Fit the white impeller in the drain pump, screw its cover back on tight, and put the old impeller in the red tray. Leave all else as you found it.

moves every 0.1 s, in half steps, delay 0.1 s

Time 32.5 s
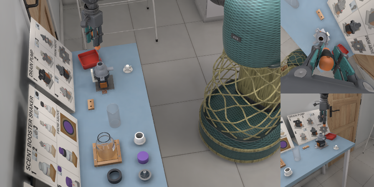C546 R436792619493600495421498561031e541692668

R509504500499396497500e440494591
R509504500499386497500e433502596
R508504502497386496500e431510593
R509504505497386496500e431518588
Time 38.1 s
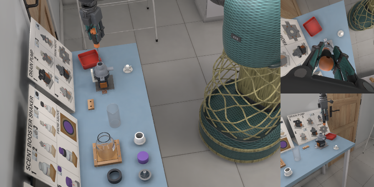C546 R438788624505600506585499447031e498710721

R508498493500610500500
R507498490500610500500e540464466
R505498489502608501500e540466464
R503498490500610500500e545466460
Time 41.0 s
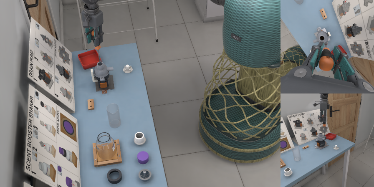C546 R436791619494600495414498550031e539692672

R509504500499388497500e433504596
R510504503497386496500
R509504505497384496500
R508504506497384496500
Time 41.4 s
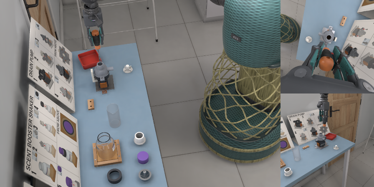C546 R438791619500600493404498471031e528692690

R506504505499386497500e431530575
R505504507499386497500e433534569
R504504511497384496500e437538562
R502504510497384496500e442540556
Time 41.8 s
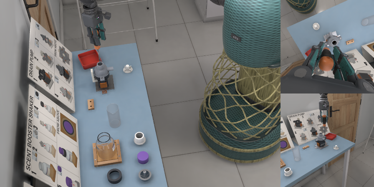C546 R440791621506600497461499408031e514697705

R500504509499386497500e444542548
R497504510498386499500
R494504508496386498500
R492504507497386496500e455542536
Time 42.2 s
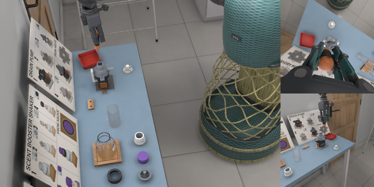C546 R439791623507600503545500411031e504705716

R491504504499384497500e457542532
R492504503498384499500e461542532
R493504501498386499500
R491504500498386499500
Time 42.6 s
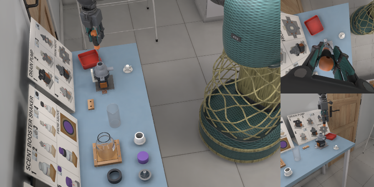C546 R437791624502600508597500477031e495713722

R490504497499386497500e466540528
R491504495499388497500e466542528
R492504494499390497500e469540525
R496504491498392499500e474538525
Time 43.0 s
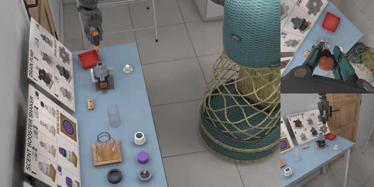C546 R435791624496600507581499559031e489721727

R498504490498392499500e475536523
R500504491498390499500e477538524
R500504491498392499500e478538522
R503504490498394499500e477538520
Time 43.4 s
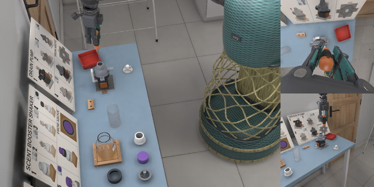C546 R434791622492600503511498599031e484728732

R505504491498400499500e480534517
R505504494498408499500e482532513
R504504496498420499500e485528512
R504504496499438497500
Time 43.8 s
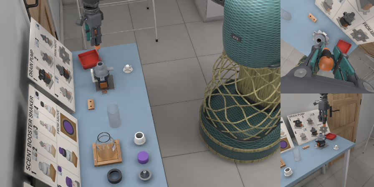C546 R435791620492600496440498580031e480735735

R504504497500458500500
R504504497500476500500
R502504501500490500500
R500504500
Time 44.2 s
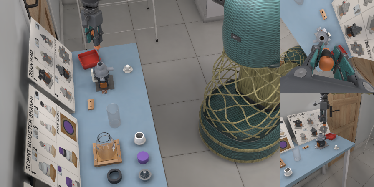C546 R436791619494600494417499555031e478738737

hold
hold
R501496498
R500488500500504500500
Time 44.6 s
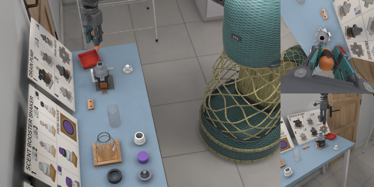C546 R436791619495600494416499554031e478738737

R500482500500524500500e504492497
R499484502500548500500e507486495
R498492504502574501500e513476491
R496498507502594501500e518468487
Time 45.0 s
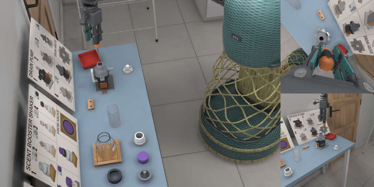C546 R435788620494600495433499574031e480735735

R496498507502602501500e520466483
R498496508500606500500e520466483
R501498507500606500500e521466481
R503498508502604501500
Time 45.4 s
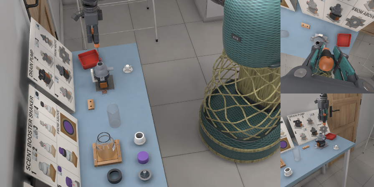C546 R434788621492600501494499600031e483729733

R504498509503606499500
R507498508500608500500e522468480
R508498506500610500500e521472481
R508498506502610501500e524468479
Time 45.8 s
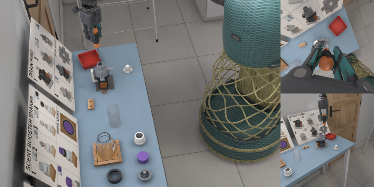C546 R435788624496600506576499565031e489720728

R510498503503610499500e525468477
R513498502502610501500e527466478
R512498499500610500500e531466478
R513498497500608500500e532466476
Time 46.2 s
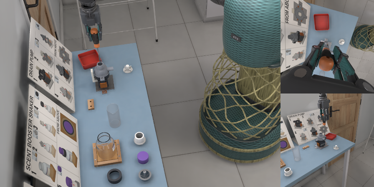C546 R437788624501600508600499497031e494715724

R511498496502610501500e532466476
R510498494500610500500
R508498493500610500500
R506498492500610500500
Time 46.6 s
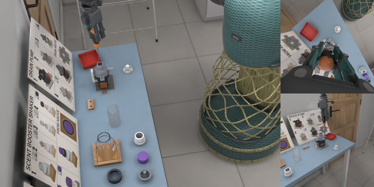C546 R439788623507600504565499424031e501707719

R505498491502610501500e542466465
R503498490502608501500
R498498490500610500500
R496498489500610500500
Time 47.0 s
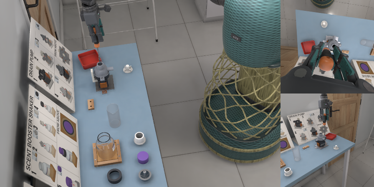C546 R440788622507600498486499401031e511699710

R496496489500610500500e554472447
R496498491502610501500e556476443
R493500496502610501500
R493498496502608501500
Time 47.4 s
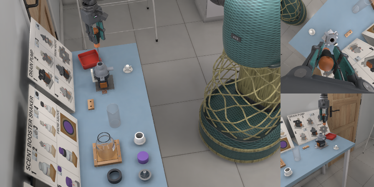C546 R438788619503600492411499454031e526692694

R493498496502608501500
R491498500502610501500e558496417
R493500501501598503500e548502428
R494500504501580503500
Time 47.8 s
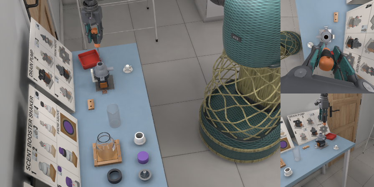C546 R437788619497600493403499525031e535691680

R496500503502558501500
R497500501500536500500e523508455
R499504502500518500500e519508463
R502504501502506501500e512508472
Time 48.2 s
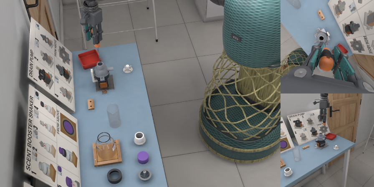C546 R436788619494600495425499566031e542692668

Re508506484
R500498500500500500500
hold
hold
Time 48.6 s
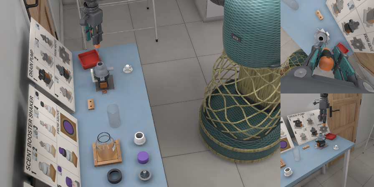C546 R436789619494600495427498568031e544693665

R501504498
R501508498
R500508500
R500508500500496500500
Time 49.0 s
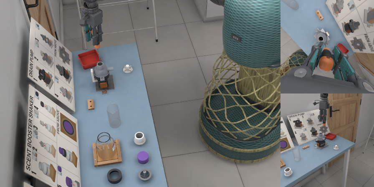C546 R436790619494600495427498568031e544693664

R503506499500474500500
R505504498500444500500
R507504499498416499500
R509504500498396499500
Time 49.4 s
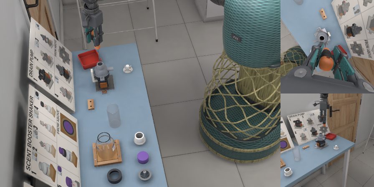C546 R436791619494600495414498551031e541693669

R509504500499388497500e437496594
R511504501499384497500e432504594
R510504503499384497500e432512589
R508504506497386496500
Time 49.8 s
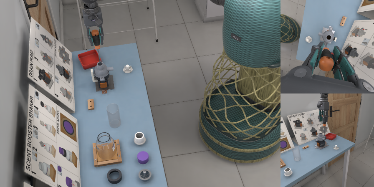C546 R438791619500600493404498471031e530691687

R505504507497386496500
R504504509497386496500
R504504509498386499500e438532565
R503504508498384499500e440536561
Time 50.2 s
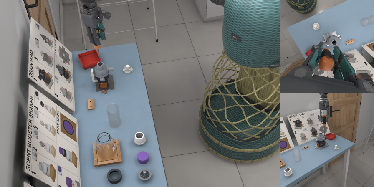C546 R439791621506600497460499408031e517696702

R500504509497384496500
R497504510497386496500
R495504509497386496500e449542544
R494504508499384497500e450544542
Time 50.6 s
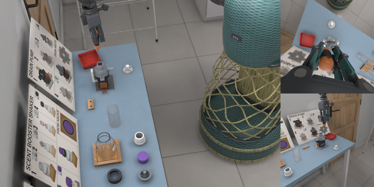C546 R439791623507600503545500411031e506703713

R491504504499384497500e454542537
R490506502497386496500e459540533
R491506500498386499500e462540530
R492506498498386499500e465540529
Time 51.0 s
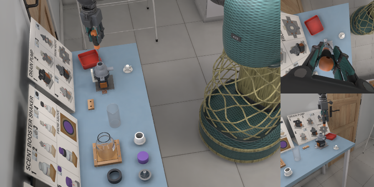C546 R437791624503600508597499477031e497711720

R490506497499388497500e468540528
R491506495499390497500e469538527
R494506495498390499500e471538526
R496504491498390499500e471538526
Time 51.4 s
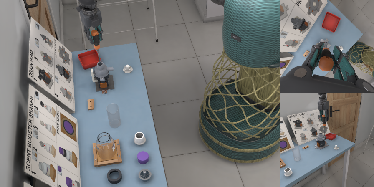C546 R435791624496600507581499558031e490719726

R496504491498390499500e472538524
R498504490498390499500e475538523
R501504489500392500500e476538521
R503504490500396500500e477538520
